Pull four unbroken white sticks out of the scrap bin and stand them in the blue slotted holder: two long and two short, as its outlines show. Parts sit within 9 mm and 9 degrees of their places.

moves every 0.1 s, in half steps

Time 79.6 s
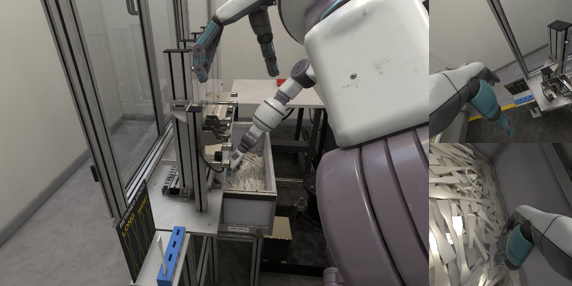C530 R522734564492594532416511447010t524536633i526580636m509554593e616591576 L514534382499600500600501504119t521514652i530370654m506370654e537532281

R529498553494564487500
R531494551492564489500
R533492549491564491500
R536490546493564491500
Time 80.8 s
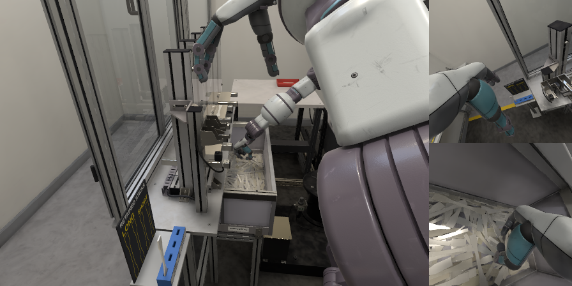C530 R544725588525597498430520568010t524536633i526580636m509554593e639595581 L515534383499600500600501504119t521514652i530370654m506370654e537532281

R534476533504564503500e518496505
R532476531506564503500e514496504
R532474531508564503500e514498502
R530474531509562505500e510498501
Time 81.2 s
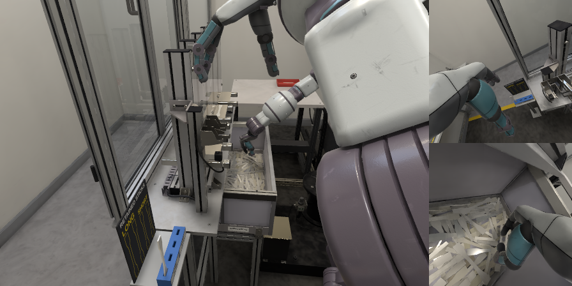C530 R551720594519598490467516593010t524536633i526580636m509554593e643594582 L514533382499600500600501504119t521514652i530370654m506370654e537532281

R530474531511562506500e506498501
R530476529513562506500e502500500
R528474528513560506500
R525476526516556504500
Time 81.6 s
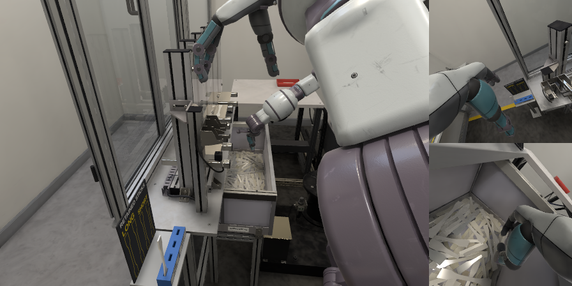C530 R557715600510599492508507599010t524536633i526580636m509554593e645594582 L515534382499600500600501504119t521514652i530370654m506370654e537532281

R521480521514548504500
R514486514512534504500
R509492509508520501500
R503496505504510499500
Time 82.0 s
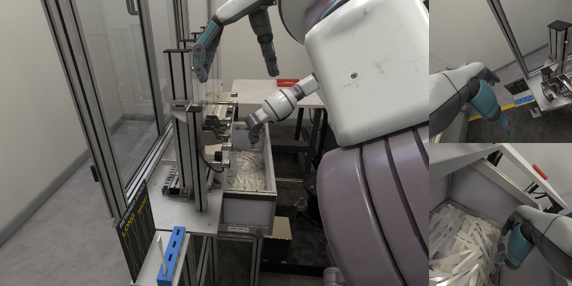C530 R559712603506600498529500596010t524536633i526580636m509554593e645595582 L515534382499600500600501504119t521514652i530370654m506370654e537532281

hold
hold
hold
R499504504500500502500
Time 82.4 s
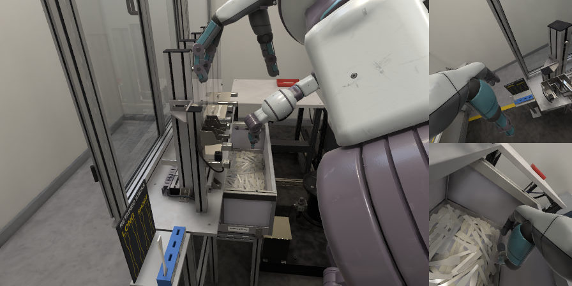C530 R559712604507600498530500595010t524536633i526580636m509554593e644595582 L515534382499600500600501504119t521514652i530370654m506370654e537532281

R500510512501500506500
R501518522503502510500
R500526530504504517500e510504499
R501534538505506521500e508508499
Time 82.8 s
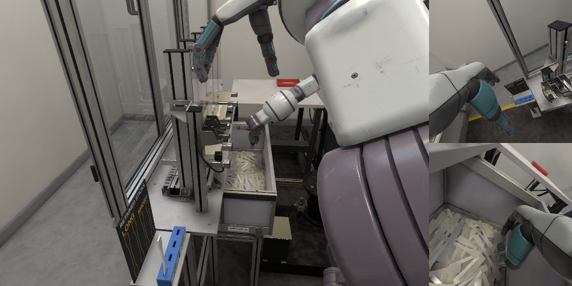C530 R559717608498600500532501595010t524536633i526580636m509554593e646596581 L515533382499600500600501504119t521514652i530370654m506370654e537532281

R500540542507508521500
R499546534507514519500
R499546524506520515500
R498548512503524508500
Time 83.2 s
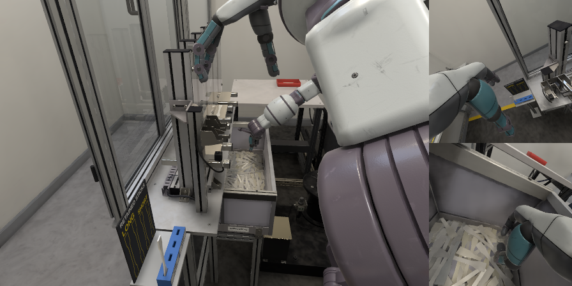C530 R559726615487599504542501591010t524536633i526580636m509554593e645600580 L515533383499600500600501504119t521514652i530370654m506370654e537532281

R499548504501526504500
R498542500500526500500
R498536500498522498500e462524484
R498524500498516498500
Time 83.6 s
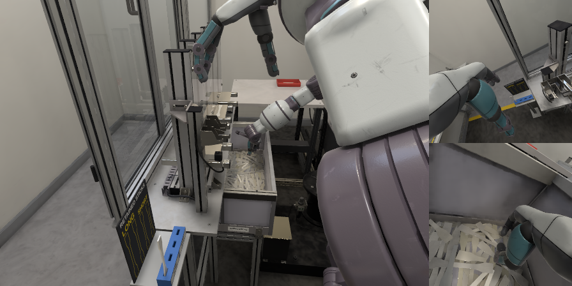C530 R558734615488599505557502582010t524536633i526580636m509554593e639607577 L515533383499600500600501504119t521514652i530370654m506370654e537532281

R500514500500510498500
R500506498
hold
hold
R500502500t500501501i500498500
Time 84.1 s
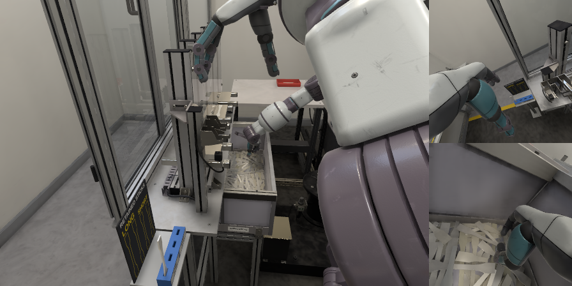C530 R558735615489599506559502581010t524536633i526580636m509554593e636609576 L515534382499600500600501504119t521514652i530370654m506370654e537532281

R500506500t500501500i500498499
R498512498498500498500t501503499i501496498m500500497
R499516496t500499500i500499500m499500500
R497520495498500498500t500501500i500499500m500500499
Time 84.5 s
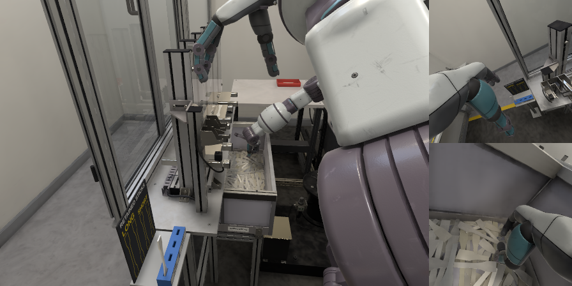C530 R558738615490599505559502581007t524537633i526577635m508554592e635610575 L515534382499600500600501504119t521514652i530370654m506370654e537532281

R496522497t500502500i500498500m500500497
R496520497t500499500i500501500m500500501
R500518500t500501500
R500512500
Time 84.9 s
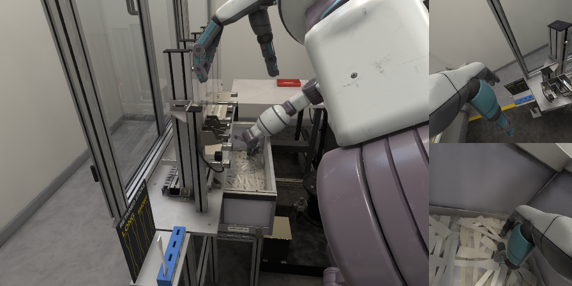C530 R558742615490599505559502581007t524538633i526578635m508554592e633613573 L514534382499600500600501504119t521514652i530370654m506370654e537532281

R500508498t500501500
hold
R500502500
hold
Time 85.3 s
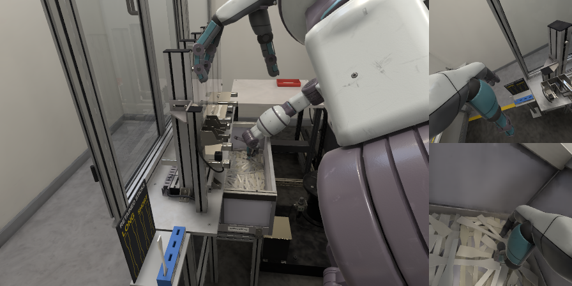C530 R558742614490599505559502581007t524539633i526578635m508554593e633613573 L515534382499600500600501504119t521514652i530370654m506370654e537532281

hold
hold
hold
R500502500
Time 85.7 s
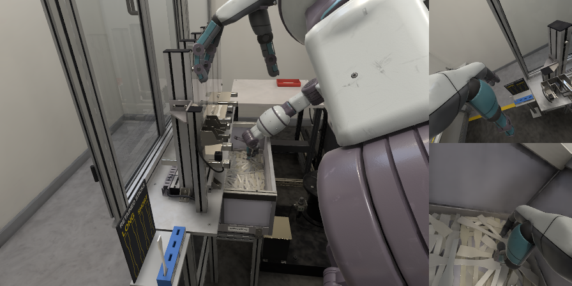C530 R558742614490599505559502581007t524539633i526578635m508554593e632613573 L515534382499600500600501504119t521514652i530370654m506370654e537532281

Rt500501500i500499500
Rt500505500i500496500
hold
Ri501496500
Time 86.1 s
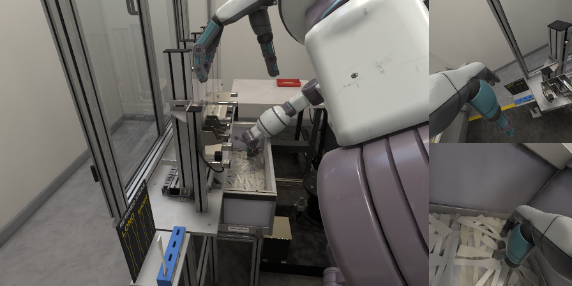C530 R558742614490599505559502581001t524543633i527575635m508554593e632614573 L515534382499600500600501504119t521514652i530370654m506370654e537532281

Rt500503500i501496500
Ri501496500
Rt500503500i500496500
Rt500499500i500499500
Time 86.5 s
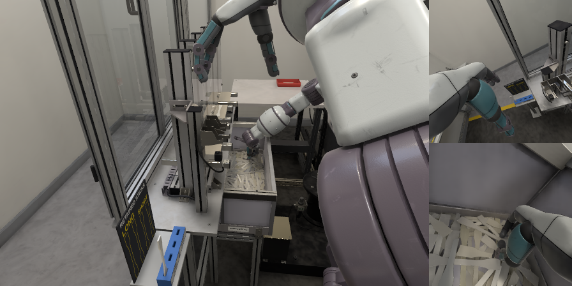C530 R558742614490599505559502581000t524544633i527572636m508554593e632614573 L515534382499600500600501504119t521514652i530370654m506370654e537532281

R500502500t500502498i500498498m500500497
Rm500499496
Rt500504498i500497498
R500502500m500500496
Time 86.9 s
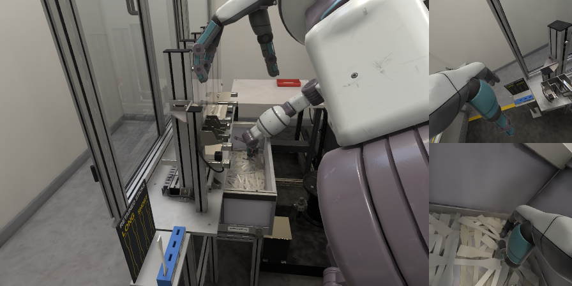C530 R558743614490599505559502581000t524544633i527572635m508553589e632614573 L515534382499600500600501504119t521514652i530370654m506370654e537532281

Rm500500496
Rm500500496
R500502500t501503499m500500496
hold
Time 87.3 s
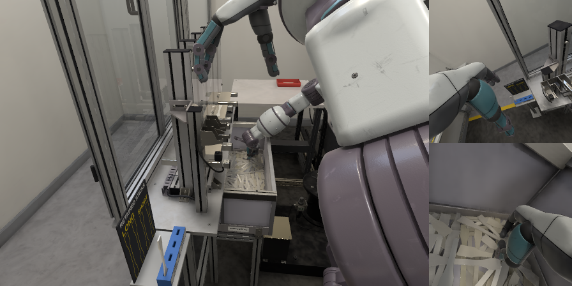C530 R558743614490599505559502581000t524544633i527572635m509554584e632614573 L515534382499600500600501504119t521514652i530370654m506370654e537532281

Rm500501497
hold
R500504500
R500500500
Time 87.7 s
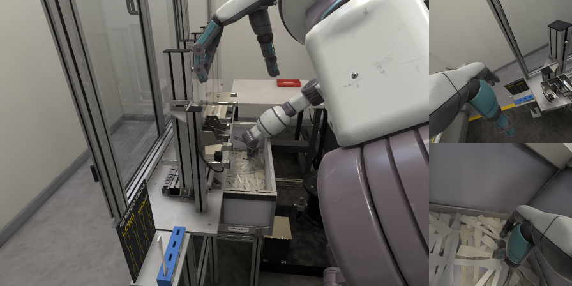C530 R558743614490599505559502581000t524544633i527572635m509555582e632614573 L515534382499600500600501504119t521514652i530370654m506370654e537532281

hold
hold
hold
hold
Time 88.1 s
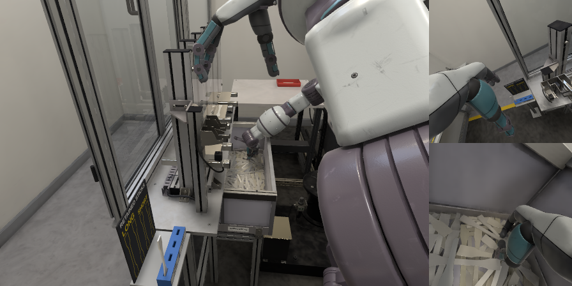C530 R558743614490599505559502581000t524544633i527572635m509555582e632614573 L515534382499600500600501504119t521514652i530370654m506370654e537532281

hold
hold
hold
hold
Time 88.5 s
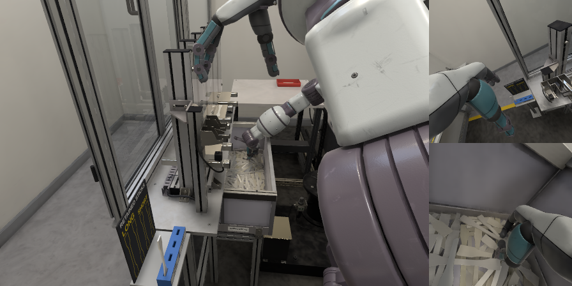C530 R558743614490599505559502581000t524544633i527572635m509555582e632614573 L515534382499600500600501504119t521514652i530370654m506370654e537532281

hold
hold
hold
hold
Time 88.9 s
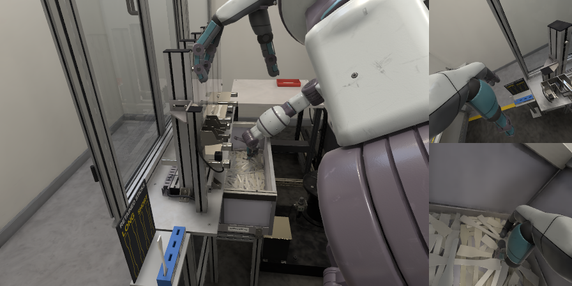C530 R558743614490599505559502581000t524544633i527572635m509555582e632614573 L515534382499600500600501504119t521514652i530370654m506370654e537532281

hold
hold
hold
hold
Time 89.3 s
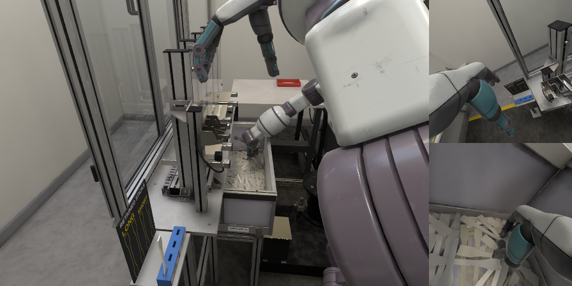C530 R558743614490599505559502581000t524544633i527572635m509555582e632614573 L515534382499600500600501504119t521514652i530370654m506370654e537532281

hold
hold
hold
hold
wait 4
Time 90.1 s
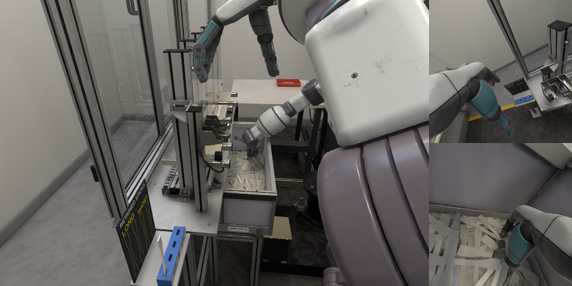C530 R558743614490599505559502581000t524544633i527572635m509555582e632614573 L515534382499600500600501504119t521514652i530370654m506370654e537532281

hold
hold
hold
hold
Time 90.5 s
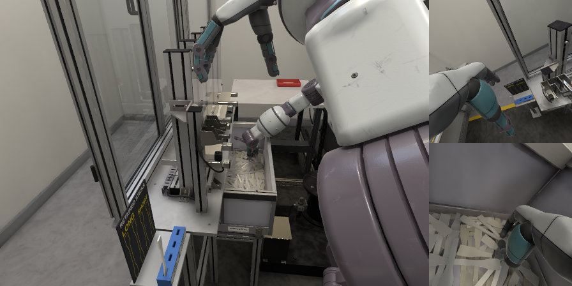C530 R558743614490599505559502581000t524544633i527572635m509555582e632614573 L515534382499600500600501504119t521514652i530370654m506370654e537532281

hold
hold
hold
hold
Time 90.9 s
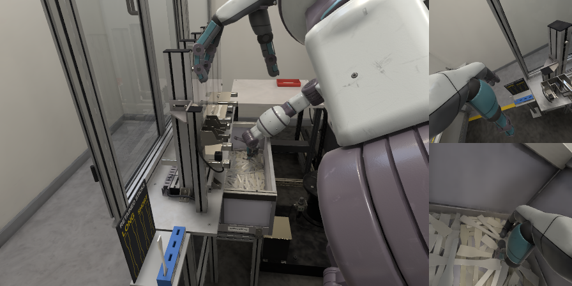C530 R558743614490599505559502581000t524544633i527572635m509555582e632614573 L515534382499600500600501504119t521514652i530370654m506370654e537532281

hold
Rt500503500i501496499m500501499
hold
hold
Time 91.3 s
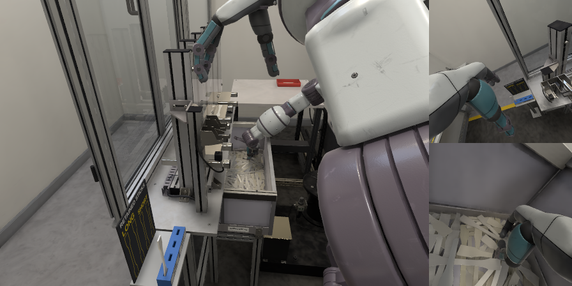C530 R558743614490599505559502581000t524544633i527572635m509555581e632614573 L515534382499600500600501504119t521514652i530370654m506370654e537532281

R500500500
R500496500
R500486500
R500476498502500502500
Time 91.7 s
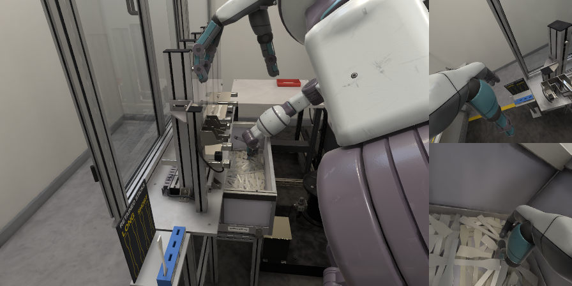C530 R558741614490599505559502581000t524544634i527571636m509555581e633613573 L514534383499600500600501504119t521514652i530370654m506370654e537532281

R501464494505500507500
R503454492507500509500
R501450492507500509500
R501454492505500509500e526470516
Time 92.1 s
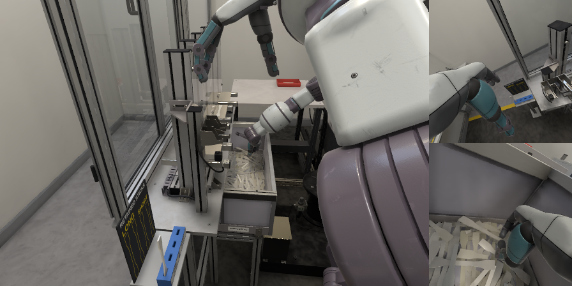C530 R558733613485598509559501581000t524544634i527571636m509555581e639608576 L515534382499600500600501504119t521514652i530370654m506370654e537532281

R499466492503500507500
R500478498
R500492498
hold
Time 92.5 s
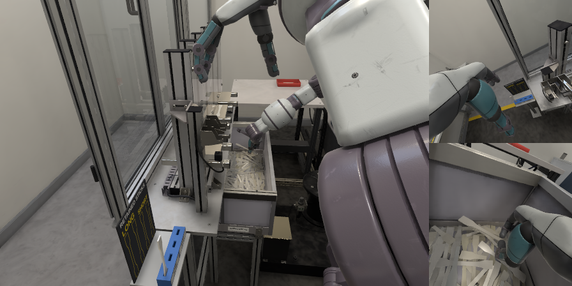C530 R558728612482598511559502581000t524544634i527571636m509555581e642605578 L515534382499600500600501504119t521514652i530370654m506370654e537531281

hold
hold
hold
hold
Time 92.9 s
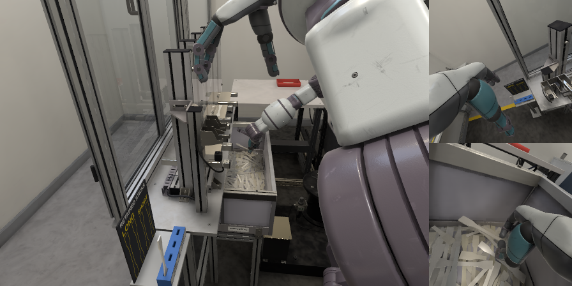C530 R558728612482598511559502581000t524544634i527571636m509555581e642605578 L515534382499600500600501504119t521514652i530370654m506370654e537531281

hold
hold
hold
hold
R501486496
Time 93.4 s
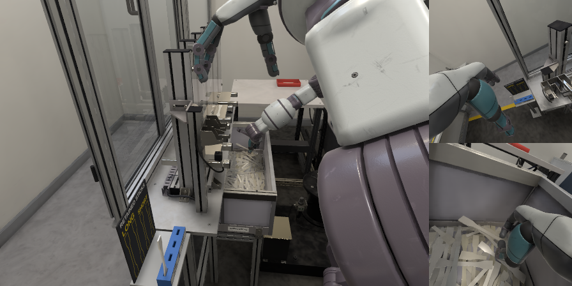C530 R558728612482598511559502581000t524544634i527571636m509555581e642605578 L515534382499600500600501504119t521514652i530370654m506370654e537531281

R499470492500498500500
R497444481498490500500
R495426467496478497500
R493414451493464493500e544444520
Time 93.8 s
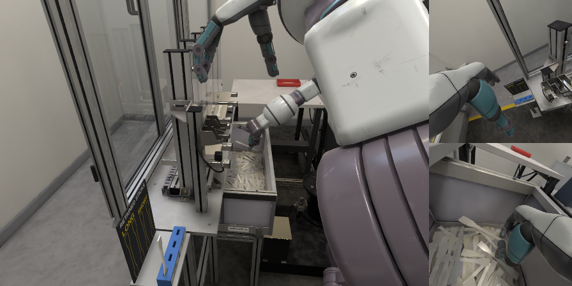C530 R557718609482598509553502585000t524544634i527571636m509555581e647600580 L514534383499600500600501504119t521514652i530370654m506370654e537531281

R493418436488452488500e546444519
R492426426486444488500e542446516
R495440419484440486500
R494448412484436486500
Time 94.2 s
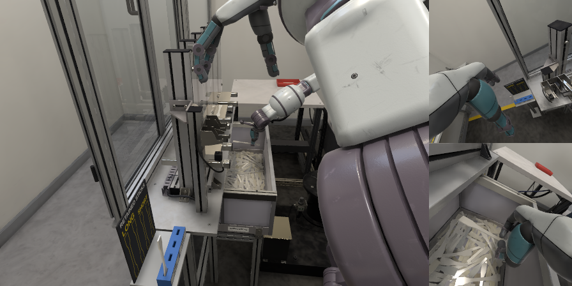C530 R556703594490599496520506598000t524544634i527571636m509555581e655590583 L515534382499600500600501504119t521514652i530370654m506370654e537532281

R493452410484436486500
R493456404486436488500
R493458404488438488500e516474504
R492462400488436488500e508478503
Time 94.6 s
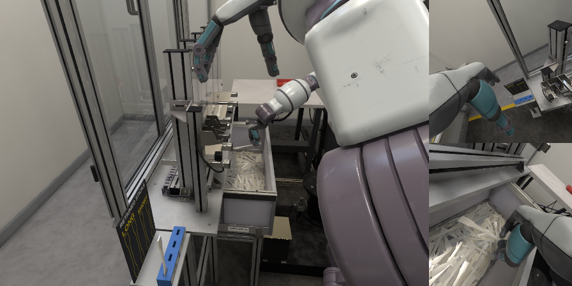C530 R555694575503599486477515596000t524544634i527571636m509555581e660585584 L515534383499600500600501504119t521514652i530370654m506370654e537532281

R490464400487436490500e502480502
R492466398489436490500e500486502
R492466400491436493500e494490501
R490468398493434495500e488488502
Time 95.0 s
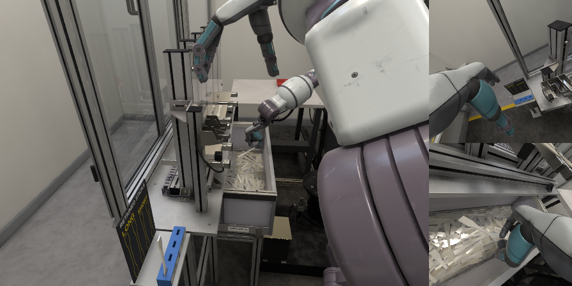C530 R554686555517597485440523576000t524544634i527571636m509555581e660581585 L515534382499600500600501504119t521514652i530370654m506370654e537531281

R488468397492434497500
R487470395494436497500
R485472395496436499500
R485474393498434502500e462494501
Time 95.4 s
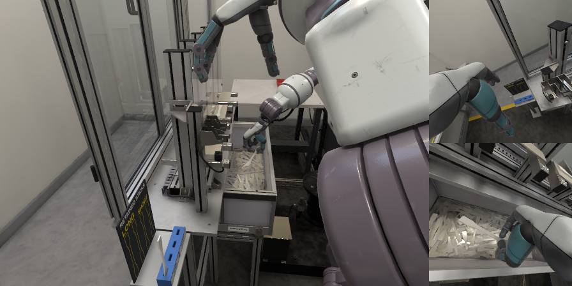C530 R552680534524597492413525542000t524544634i527571636m509555581e655580585 L515534382499600500600501504119t521514652i530370654m506370654e537532281

R485472395497434504500
R483472393499436508500
R481474392501438510500
R479476392502436512500e442502494
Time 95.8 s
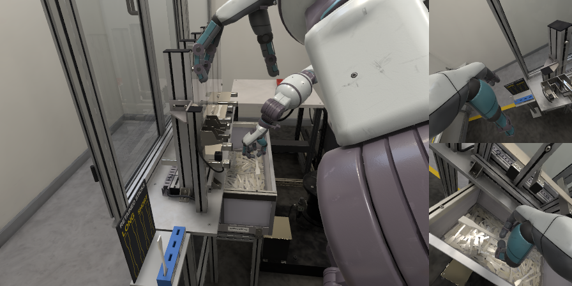C530 R549675516522598502403522505000t524544634i527571636m509555581e646580585 L515534382499600500600501504119t521514652i530370654m506370654e537532281

R477476392502436514500e436496493
R477476392504438517500e433498490
R475476391503440519500e429502486
R475474389505440521500e426502483
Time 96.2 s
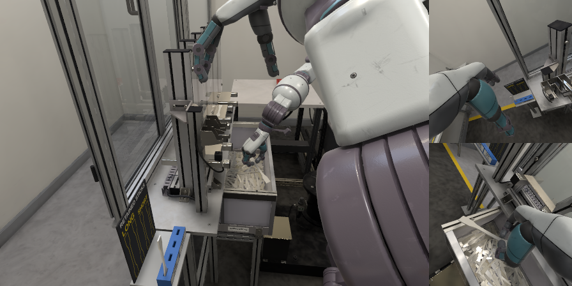C530 R543670492506599514410512458000t524544634i527571636m509555581e632580583 L515534382499600500600501504119t521514652i530370654m506370654e537532281

R473474389507440525500e422504479
R472476387506442527500e419508474
R470476387506444529500e417508470
R468474384508446531500e414510466
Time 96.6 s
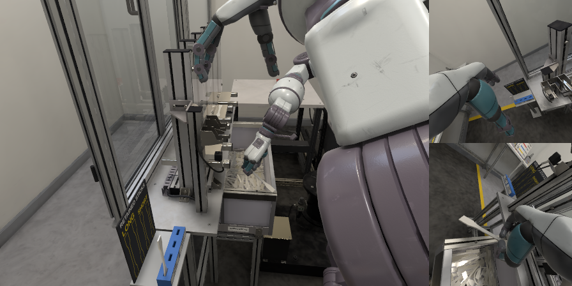C530 R536665473485597518429502429000t524544634i527571636m509555581e615581578 L515534383499600500600501504119t521514652i530370654m506370654e537532281

R468474382509446534500e411512459
R467474380509448538500e411516455
R463472380509450540500
R461470379508454544500
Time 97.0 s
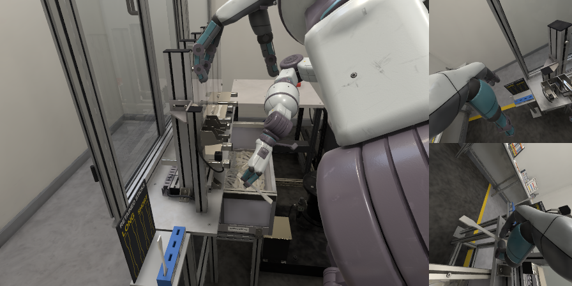C530 R527659445453587513465494407000t524544634i527571636m509555581e596584569 L515534382499600500600501504119t521514652i530370654m506370654e537532281

R457468377510458546500e416530438
R457470377510462546500e417534430
R451466376509466548500e418538422
R446468379507474548500e425548419
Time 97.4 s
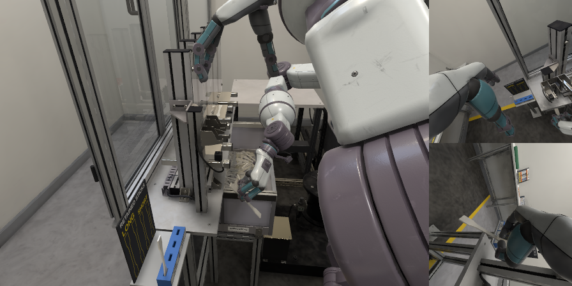C530 R517651420426568502493496400000t524544634i527571636m509555581e579590555 L515534383499600500600501504119t521514652i530370654m506370654e537531281

R442466381507480549500e430550413
R436466384507486549500e435552406
R429468387505490547500e441554401
R418472393504498543500e446556397
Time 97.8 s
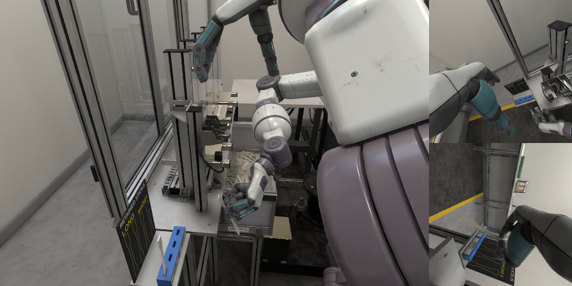C530 R503643396409541496505501400000t524544634i527571636m509555581e564599536 L515534383499600500600501504119t521514652i530370654m506370654e537531281

R409474400502502541500e452552396
R397478415503506535500
R387484431502510529500
R385492453501510520500e474524424
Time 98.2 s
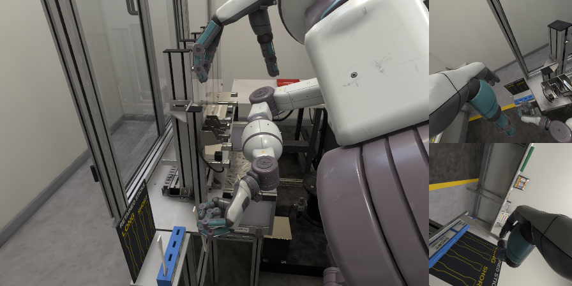C530 R483637378402518500501505400000t524544634i527571636m509555581e555607516 L514534382499600500600501504119t521514652i530370654m506370654e537531281

R395500471500508514500e480514443
R415504490e487504466
R437508499e493504481
R461504505500500502500e497498493
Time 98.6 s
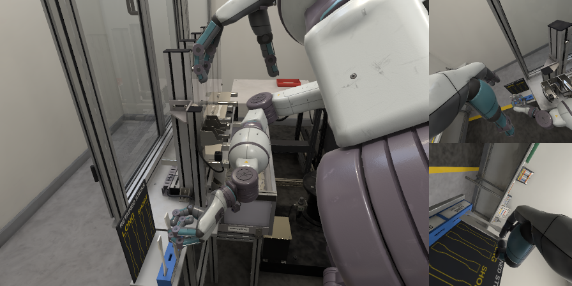C530 R465637374401512504497505400000t524544634i527571636m509555581e552609507 L514534382499600500600501504119t521514652i530370654m506370654e537532281

R479504503
R492502503500500500500
hold
hold
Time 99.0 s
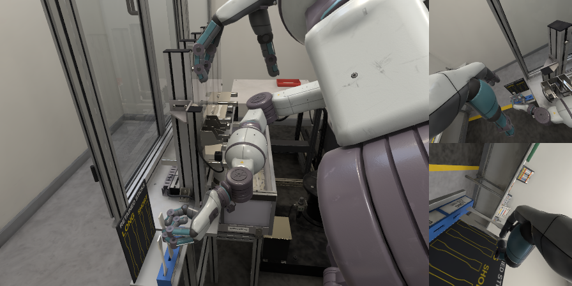C530 R463637375401511504497505400000t524544634i527571636m509555581e551608506 L515534383499600500600501504119t521514652i530370654m506370654e537532281

hold
R500502500
R500504500500500502500
R500506500501500506500
R500506502503498508500
